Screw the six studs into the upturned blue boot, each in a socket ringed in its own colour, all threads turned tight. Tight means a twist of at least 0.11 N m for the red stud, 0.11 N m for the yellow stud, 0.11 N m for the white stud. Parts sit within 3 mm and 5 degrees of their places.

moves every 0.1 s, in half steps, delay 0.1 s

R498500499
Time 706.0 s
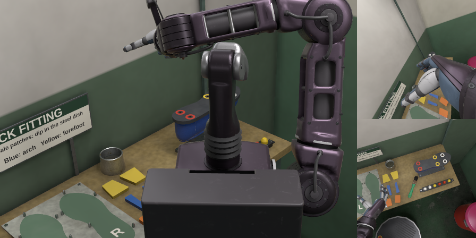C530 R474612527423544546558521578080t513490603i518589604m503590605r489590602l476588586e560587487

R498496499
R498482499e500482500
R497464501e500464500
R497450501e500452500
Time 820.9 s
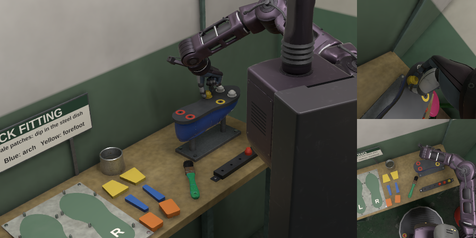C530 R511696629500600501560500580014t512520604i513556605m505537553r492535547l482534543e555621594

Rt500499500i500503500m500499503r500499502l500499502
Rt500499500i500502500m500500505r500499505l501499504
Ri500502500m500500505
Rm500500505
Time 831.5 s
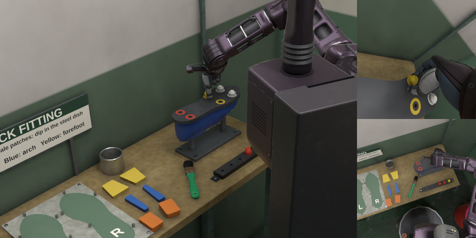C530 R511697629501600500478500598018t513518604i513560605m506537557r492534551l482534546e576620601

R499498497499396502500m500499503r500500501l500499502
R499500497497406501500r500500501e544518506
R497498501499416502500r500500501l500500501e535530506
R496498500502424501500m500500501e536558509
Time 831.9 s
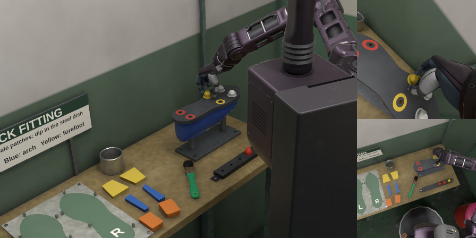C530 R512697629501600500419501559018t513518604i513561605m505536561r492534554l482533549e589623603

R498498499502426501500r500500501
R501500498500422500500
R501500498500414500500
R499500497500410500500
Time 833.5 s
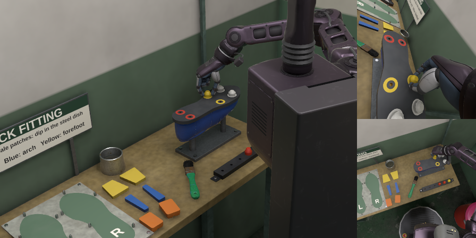C530 R511697629501600501401501511008t513525604i513555605m506536556r492534551l482533545e593631604

R501500498500570500500e484444492
R499500497500570500500t501508498i501491498m500500498r500501498e493482496
R501500498500582500500t501507499i501492498m500501498l500501499
R500498500502594501500t501508498i501490497
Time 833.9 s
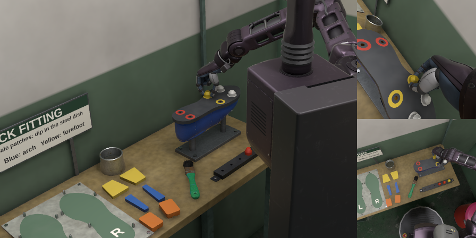C530 R511697629501600500414501551008t513525604i513555605m506536554r492534549l482534544e590624603

R498500499502604501500t501508498i502488497m500501499r499501499
R498500499502612501500t501509497e431504495
R501498498502614501500t500510497e414498489
R501500498500614500500r500501499e400482477
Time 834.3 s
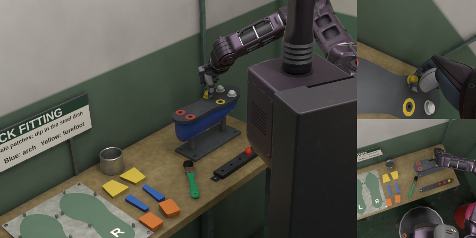C530 R511697629500600500466500594009t513524604i513555605m506538553r491535548l482535543e582626603

R499500497500608500500t500507498i500494498e392474466
R500500496501600498500t500504499i500497499r500501500e396472458
R500498496501576498500t501502500i500499500r500500501e423488466
R501498498500550500500t500499500i500501500r500499500
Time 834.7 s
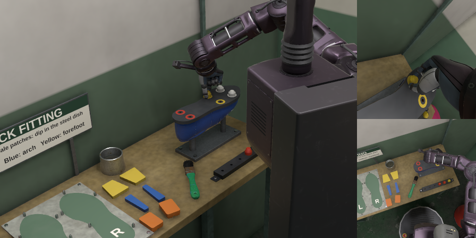C530 R511697629500600500539500592010t513524604i513555605m506538553r491536547l482535543e562622597

R501498498500526500500t500497500i500502500
Rt500496500i500504500
Rt501497500
Rt500497500m500499504r500500501l500500502
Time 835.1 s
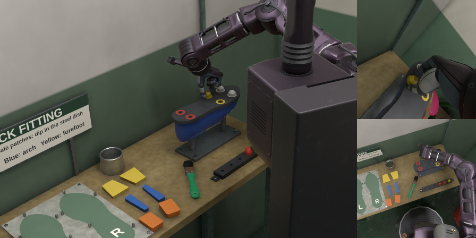C530 R511697629500600500560500580015t512520604i513558605m506538553r492535547l482535543e556622595

Rt500498500i500502500m500500505r500499505l500499503
R499500497502494501500m500500505r500499504l501498503
R501500498502482501500i499501500m500500505l500499504e509486500
R501498498500460500500m500499504r500500502
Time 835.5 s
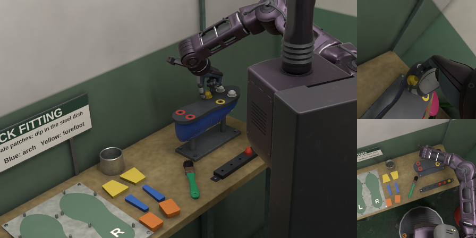C530 R511697629500600500558500582018t513518604i513560605m506537558r492534551l482533546e556621595

R501498498500434500500
R501500498498410499500r500500502l500500501e578490527
R501500498500396500500m500500501r500500502l501500501e600510536
R501498498500390500500
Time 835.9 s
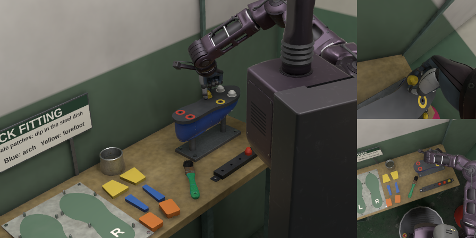C530 R511697629501600500512500599018t513518604i512561605m506536561r492534553l482533549e570619599

R499500497499388502500
R497500496500390500500r500500501e589518515
R499500497500396500500l500500501
R501498498500402500500
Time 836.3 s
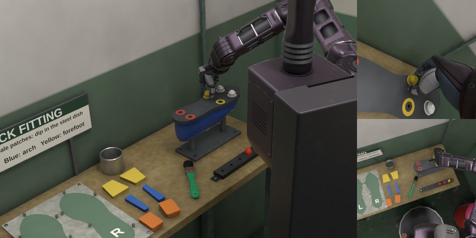C530 R511697629501600500440500580018t513518604i512561605m506536562r492534555l482533549e586622603

R500498500499414502500e535522506
R496498500499422502500e533552510
R497500501500426500500
R500500500500422500500
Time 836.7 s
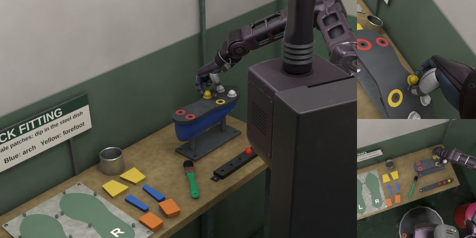C530 R511697629500600500408500540018t513518604i512561605m506536562r492534555l482533550e592626603

R499498497500416500500
R498500495500410500500
R498500495502408501500
R497500496502414501500t500504500i500495500e428526498
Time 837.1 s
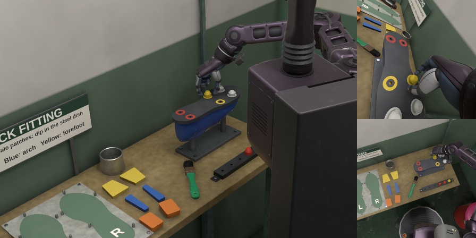C530 R511697629501600500401501485018t513518604i512561605m506536562r492534555l482533550e591641605

R499498497500432500500
R499498497500458500500t500504500i500494500
R500500496500492500500t500503500i501494500
R501500498503524499500t500503500
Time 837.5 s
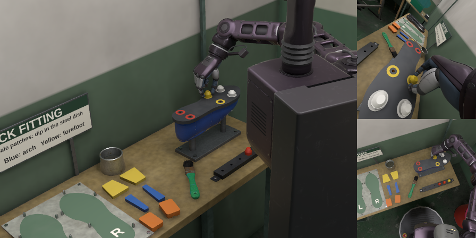C530 R511697629500600500419500441012t513522604i512556605m506536562r492534555l482533550e579645604

R501500498503556499500t500501500i500498499e556482508
R501500498501576498500t501505499i501494498m500500499r500500499l500500499
R501500498500590500500t501509498i501489497m500500497r500500497l500500498
R500500500502590501500t501510497i502487496e543440499
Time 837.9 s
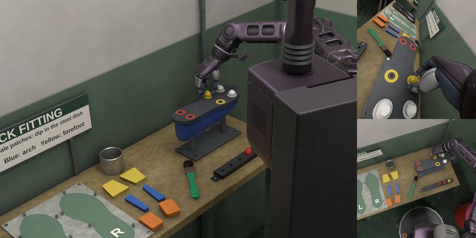C530 R511697629501600500403501476009t513524604i513555605m506536561r492534555l482533550e590640605

R500500500502584501500t501510497i502487496m500500497l501500498
R501500498502578501500m500500497r500500498l501501498
R501500498499574502500r500500498e485430490
R502500496499568502500m500500497r500500498l500500498e489468495
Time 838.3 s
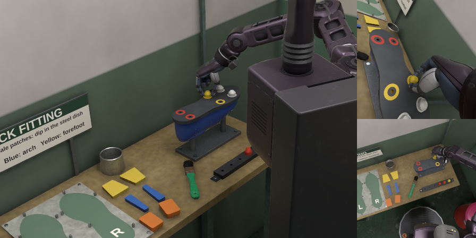C530 R511697629501600501404501526008t513524604i514554605m506536558r492534552l482533547e592629604

R502500496500576500500r500500498l500500498
R501498498502590501500
R501498498502604501500i501487496m500501498r500500498l500500498
R501498498502610501500
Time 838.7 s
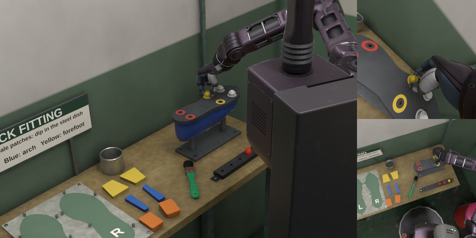C530 R511697629500600499430501572008t513525604i514554605m506536555r492534550l482534545e589625603

R499498497501612498500e418498491
R499500497501614498500m500501499r500501499l500501499e401486480
R502500496501610498500e391472468
R502500496501604498500i501489497e393470458
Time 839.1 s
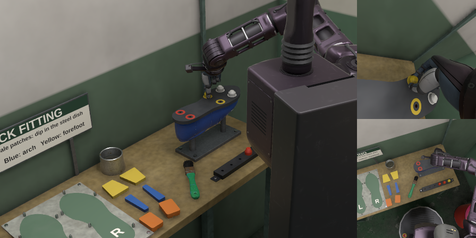C530 R511697629500600500509500600009t513524604i513553605m506538553r492534548l482534543e568623600

R500498496500582500500t500505499i500495499e416480463
R500498496502558501500t499500500i500501500m500499500r500499500l500499500
R502498496500524500500t500497500i500502500
R502498496500492500500t500495500i500504500
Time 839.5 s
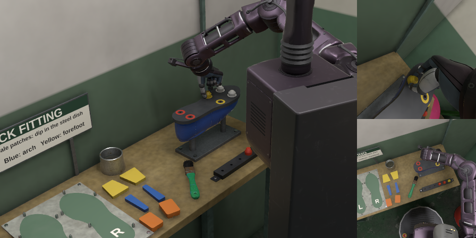C530 R511697629500600500555500584010t513523604i513555605m506538553r492534548l482535543e557621595

R501498498500458500500e524478505
R501500498500428500500i500503500m500500501r500500501l500500501
R499500497498406499500i500502500m500499505r500500503l501499502e582496529
R499500497500394500500i500502500m500499506r500499503l501499504e602516537
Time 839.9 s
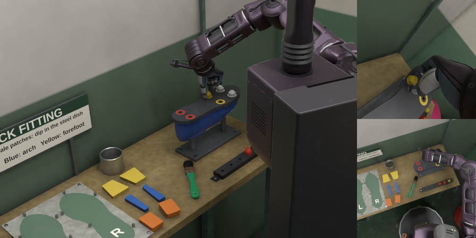C530 R511697629500600500535500594016t512519604i513559605m506537553r492534548l482534543e561618596

R500500500500390500500m500500505r499501504
R499500497500386500500r500501503
R499498497500388500500i500501500l500500501e587516514
R499500497499396502500m500500501r500500501l500500501
